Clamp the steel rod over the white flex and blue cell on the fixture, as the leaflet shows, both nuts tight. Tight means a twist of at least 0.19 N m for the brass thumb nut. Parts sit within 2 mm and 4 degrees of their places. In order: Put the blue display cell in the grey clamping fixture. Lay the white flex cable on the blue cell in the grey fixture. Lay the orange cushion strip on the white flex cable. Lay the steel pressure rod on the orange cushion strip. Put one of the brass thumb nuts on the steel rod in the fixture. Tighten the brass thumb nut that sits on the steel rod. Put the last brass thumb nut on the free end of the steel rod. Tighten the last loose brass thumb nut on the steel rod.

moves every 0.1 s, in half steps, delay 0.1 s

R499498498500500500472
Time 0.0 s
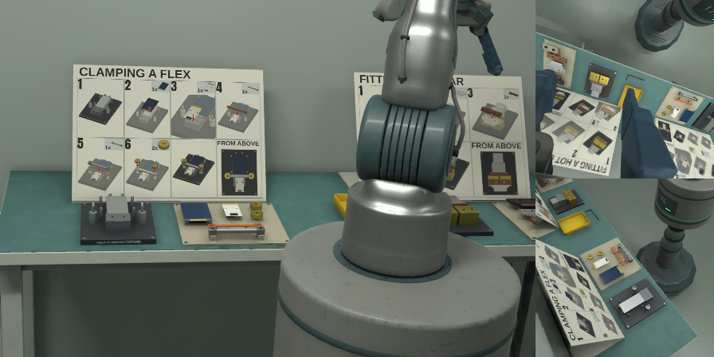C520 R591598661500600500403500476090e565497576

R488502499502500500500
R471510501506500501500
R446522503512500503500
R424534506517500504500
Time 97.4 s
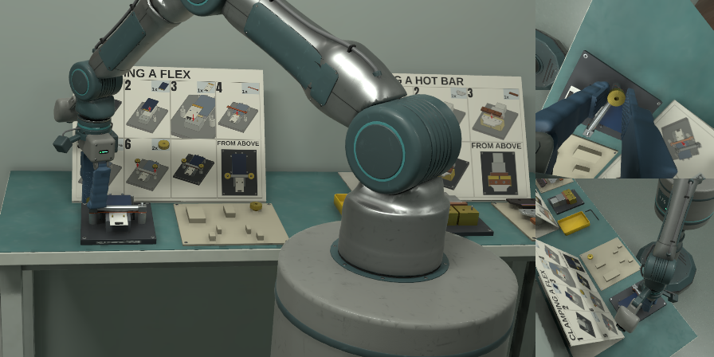C520 R423671655496600507454491588025e484548600

hold
R503496499500500500514
R503496499500500500507
R502496501
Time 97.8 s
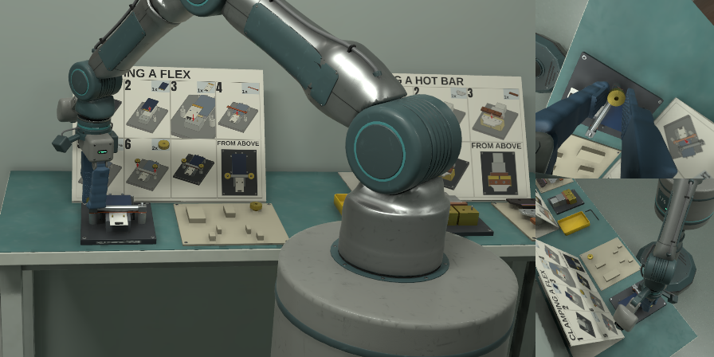C520 R423670655496600508456491589031e484548600

hold
R501498498500492500500
R496498496502452501500
R492496494502408501500
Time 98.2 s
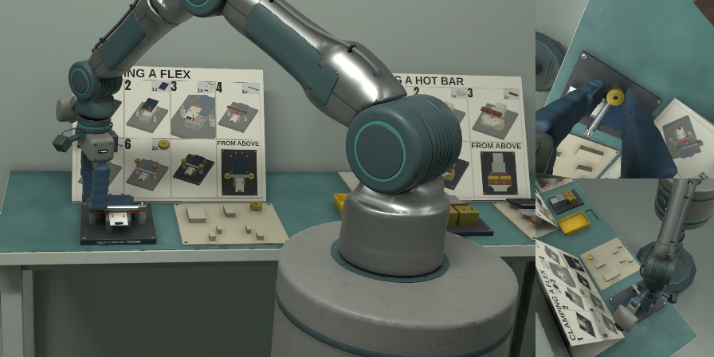C520 R423670655496600507454492589032e484549600

R492496487500384500500
R494496486500380500500
R496498483500378500500
R499496481500378500500
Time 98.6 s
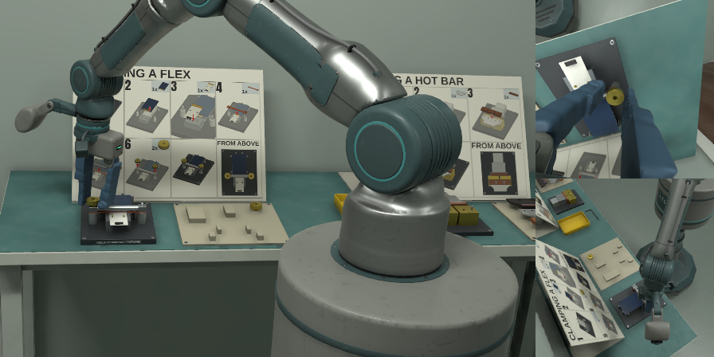C520 R421670654492600504407492536032e484549600

R505496481498378500500
R507496482498380500500
R513498485498380501500
R513498484500380500500
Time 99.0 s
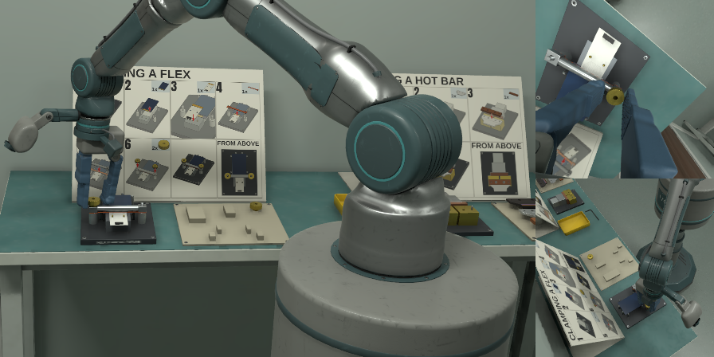C520 R421670650493600496412492454032e484550601

R517498489500380500500
R518496491500378500500
R521498497499378498500
R518498500500380498500
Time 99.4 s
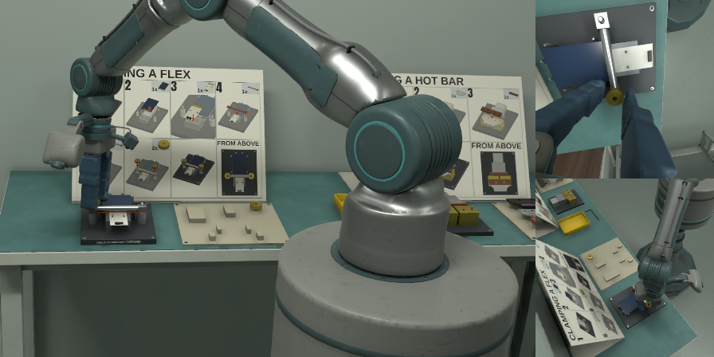C520 R423670648497600492477492403032e484550601

R518498502500380498500
R517496506500380500500
R516496507500380500500
R513496512501380498500
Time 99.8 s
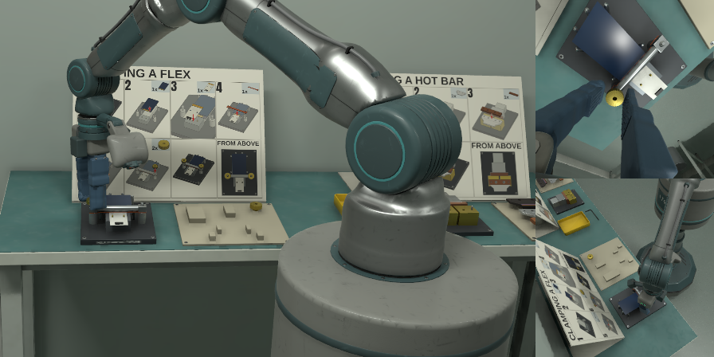C520 R427671649505600493566491426032e483552601

R509496513501380499500
R506496515502380499500
R502496514503380501500
R497496512502386500500
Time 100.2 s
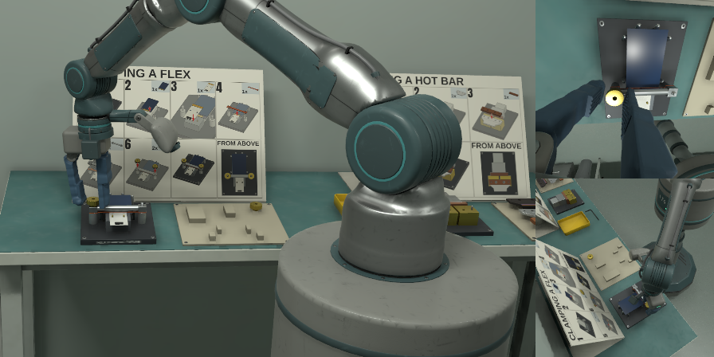C520 R428671652509600500600491501032e483552601

R497496506502426500500
R499498502
hold
R503496499
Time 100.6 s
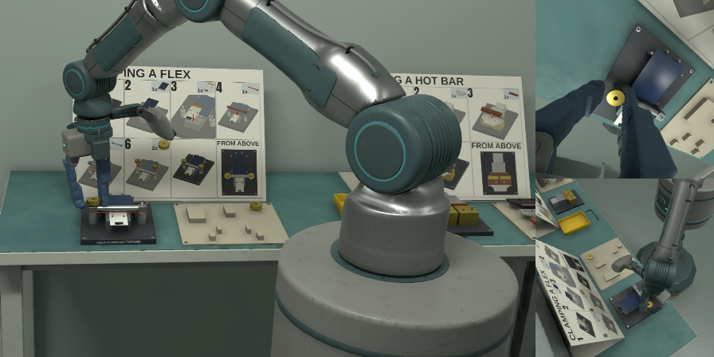C520 R427671654508600504590491543032e483551600

R503496499500500500500
hold
hold
R501496498500500500478
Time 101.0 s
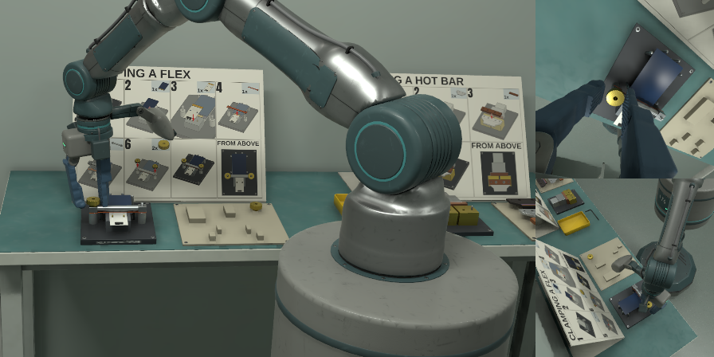C520 R428671654508600504590491543032e483551600

hold
hold
hold
R504496495500528500500
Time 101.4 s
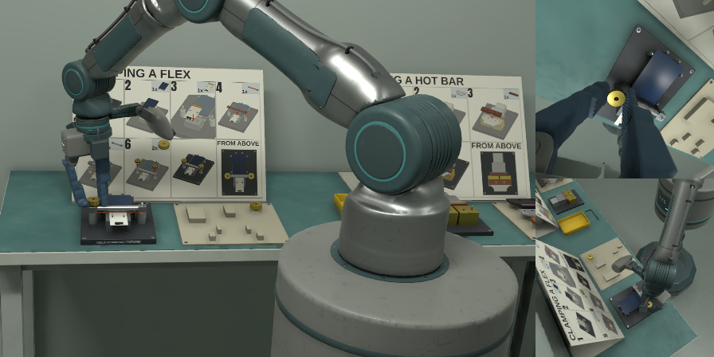C520 R427670654508600504590491543025e482551600

R505496489500574500500
R504496484500612500500
R502496484500624500500
R498496484500626502500
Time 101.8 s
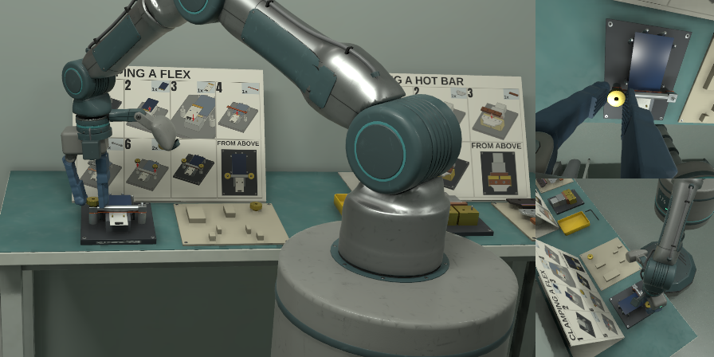C520 R428670652509600500599491489025e482552600

R495496485498626502500
R492496488498626501500
R490496490498626501500
R488496493499626502500
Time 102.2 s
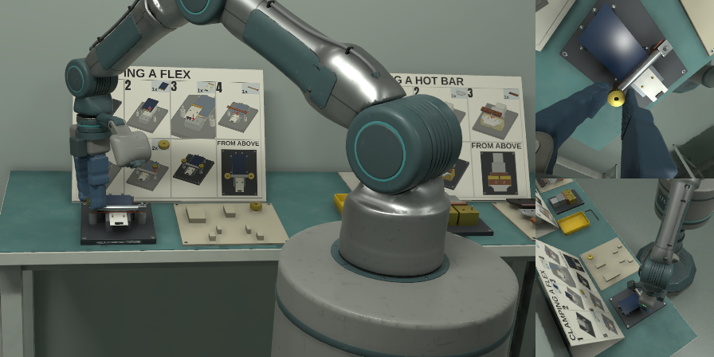C520 R426671649505600493554492416025e483552601

R488496496499626502500
R490496500500600502500
R496496500500554502500
hold
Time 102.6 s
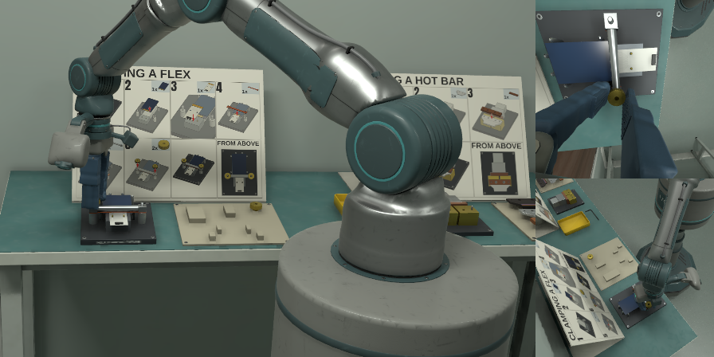C520 R424670649499600492485492401024e484551601

hold
hold
R502496502500508500500
R503496503498516500500
R503496505498526500500
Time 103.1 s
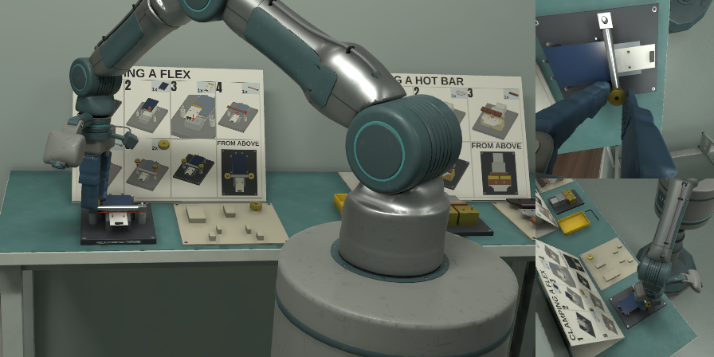C520 R423670649498600492478492403024e484551601

R504496507500532500500
R505498509502528499500
R505498509500520500500
R506498508501516502500
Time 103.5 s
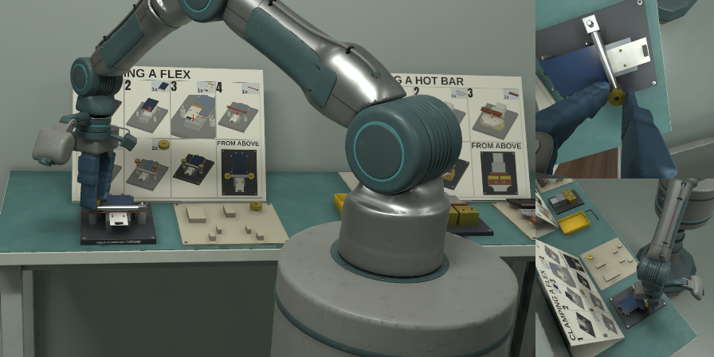C520 R423670649497600492460491409024e484551602

R504498509501514502500
R504498509502514499500
R505498509502514499500
R505498509503514501500
